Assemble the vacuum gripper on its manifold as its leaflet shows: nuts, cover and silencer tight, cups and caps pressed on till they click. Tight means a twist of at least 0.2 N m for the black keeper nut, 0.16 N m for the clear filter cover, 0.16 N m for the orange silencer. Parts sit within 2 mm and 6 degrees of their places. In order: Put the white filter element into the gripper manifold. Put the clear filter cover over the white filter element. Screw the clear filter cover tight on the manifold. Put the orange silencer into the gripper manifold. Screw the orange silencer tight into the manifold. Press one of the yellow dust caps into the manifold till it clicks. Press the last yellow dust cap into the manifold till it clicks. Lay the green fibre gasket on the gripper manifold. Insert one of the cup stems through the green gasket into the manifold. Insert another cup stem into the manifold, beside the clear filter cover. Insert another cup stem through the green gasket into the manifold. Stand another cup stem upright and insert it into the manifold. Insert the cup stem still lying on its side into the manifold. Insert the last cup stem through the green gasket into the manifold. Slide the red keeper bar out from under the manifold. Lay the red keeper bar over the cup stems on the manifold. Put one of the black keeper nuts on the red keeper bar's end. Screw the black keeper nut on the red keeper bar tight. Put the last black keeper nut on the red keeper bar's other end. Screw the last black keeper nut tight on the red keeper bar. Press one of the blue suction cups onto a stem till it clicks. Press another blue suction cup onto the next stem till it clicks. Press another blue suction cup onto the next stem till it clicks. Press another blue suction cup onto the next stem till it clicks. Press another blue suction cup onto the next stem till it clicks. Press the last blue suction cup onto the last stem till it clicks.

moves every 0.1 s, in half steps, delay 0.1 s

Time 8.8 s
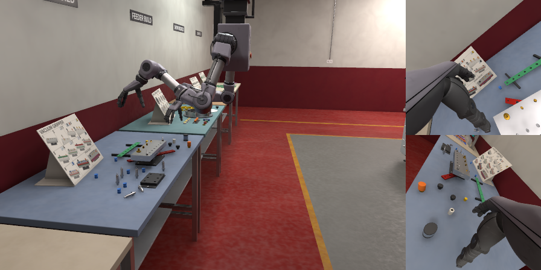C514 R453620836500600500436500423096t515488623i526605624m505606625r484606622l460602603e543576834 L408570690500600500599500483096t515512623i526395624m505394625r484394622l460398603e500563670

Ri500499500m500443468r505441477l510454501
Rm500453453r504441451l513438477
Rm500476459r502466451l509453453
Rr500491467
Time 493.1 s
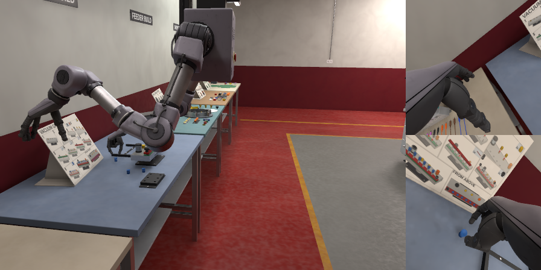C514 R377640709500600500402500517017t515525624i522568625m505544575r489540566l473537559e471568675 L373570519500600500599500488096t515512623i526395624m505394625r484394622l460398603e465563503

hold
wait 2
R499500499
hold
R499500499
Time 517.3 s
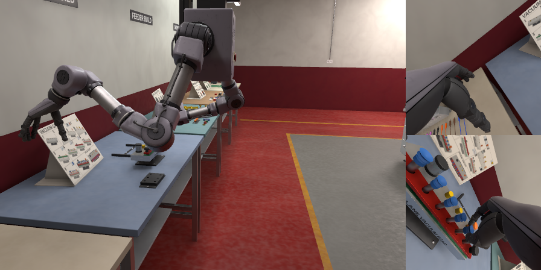C514 R436617726494587549401489507008t515530624i522562625m505545563r488543556l472540551e541561690 L373570519500600500599500488096t515512623i526395624m505394625r484394622l460398603e465563503

R493470504487486498500t500496500i500504500m500500501
R486458514479474495500t500496500m500499505r500498504l500499504
R475460529476468492500i500503500m500498507r500499505l501498505
R469476535475468491500t500498500i500502501m500498508r500499505l500498506
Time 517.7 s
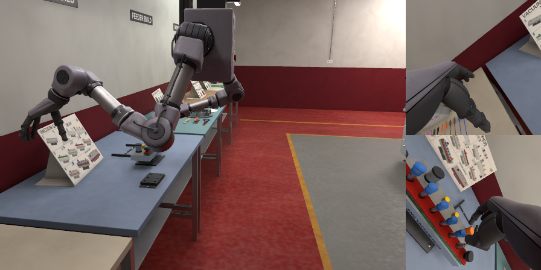C514 R434611727489591540401491495014t515526624i522566625m505544566r488542558l473539553e542552702 L373570519500600500599500488096t515512623i526395624m505394625r484394622l460398603e465563503

R465484536473468489500m500500506r500499505l500499504
R464486540475468488500i500501500m500501504r500499505l500500503
R462490544478472488500r500498504l500500502
R462496544478474488500m500500502
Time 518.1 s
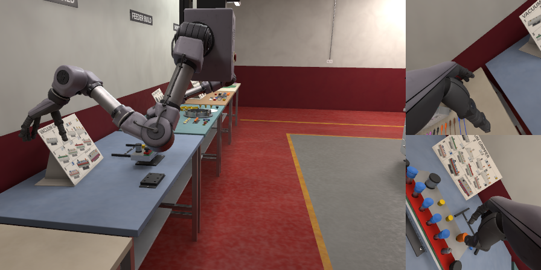C514 R426608735490597521404496474015t515525624i522567626m505543573r489541564l473538558e532534723 L373570519500600500599500488096t515512623i526395624m505394625r484394622l460398603e465563503

R462500542479474487500m500500501
R462498539480474488500
R464498532480474488500
R468498528485478490500
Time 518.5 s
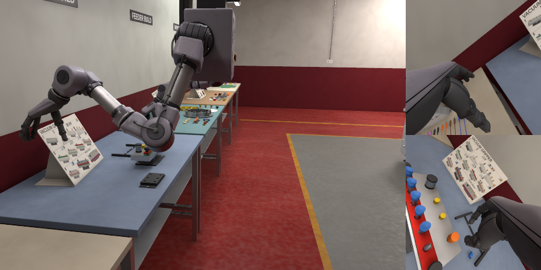C514 R419608743496600506410499457016t515525624i522568625m505543574r489540566l473538559e517536727 L373570519500600500599500488096t515512623i526395624m505394625r484394622l460398603e465564503

R478500515490486493500
hold
R501502501
hold
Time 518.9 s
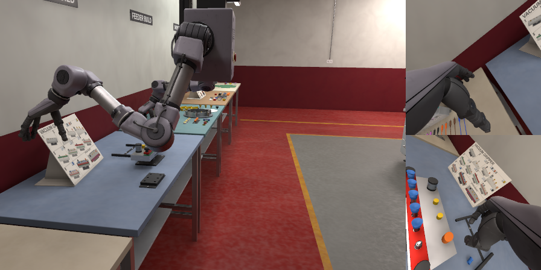C514 R416608745500600500413500450016t515525624i522568625m505544574r489540566l473538559e505541724 L373570519500600500599500488096t515512623i526395624m505394625r484394622l460398603e465563503

hold
B500496502
B500488507
B500478513
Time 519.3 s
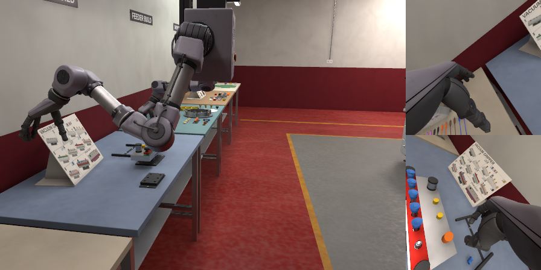C514 R415608746500600500414500450016t515525624i522568625m505544574r489540566l473538559e505541724 L373570519500600500599500488096t515512623i526395624m505394625r484394622l460398603e466563504

B500468518
B500459523
B500451528
B500444532
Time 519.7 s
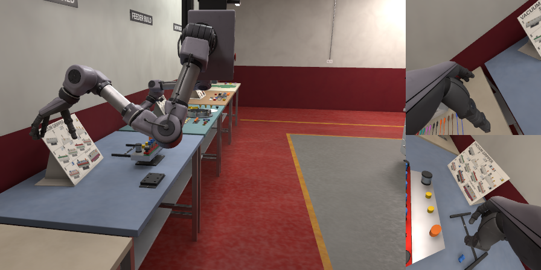C514 R409608754500600500417500445016t515525624i522568625m505544574r489540566l473538559e500541736 L379570526500600500600500494096t515512623i526395624m505394625r484394622l460398603e472563514

B500438535
B501433538
B501430540
B502426542
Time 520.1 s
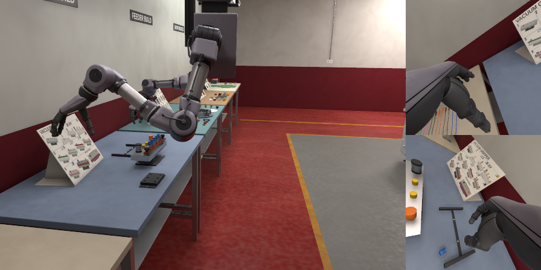C514 R395608769500600500423500437016t515525624i522568625m505544574r489540566l473538559e489541759 L390570539500600500600500504096t515512623i526395624m505394625r484394622l460398603e483563535

B501427541
B501427542
B501430540
B502434538
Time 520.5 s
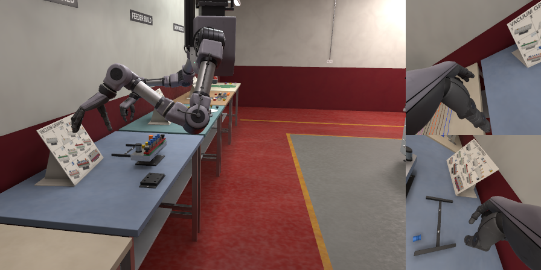C514 R378608785500600500431500428016t515525624i522568625m505544574r489540566l473538559e472542786 L400570556500600500599500516096t515512623i526395624m505394625r484394622l460398603e493563563

B501438535
B501443533
B500450529
B500458524
